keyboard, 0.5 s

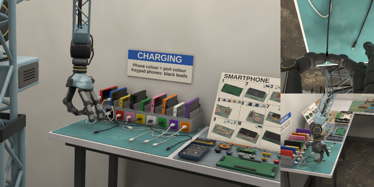R -245 429 1618, -1 99 -11, 85 -5 -53, 0, tips 0 -14 158, 30 97 175, 0 10 161, -30 98 175. Camera 495, 1 20 98, 100 -5 0

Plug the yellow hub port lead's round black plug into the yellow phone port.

> d23 r42 w14 i20 q30 l3 x1 thumb 0 1 -1 index 0 -2 1 middle 0 -2 -2 ring 0 -2 1
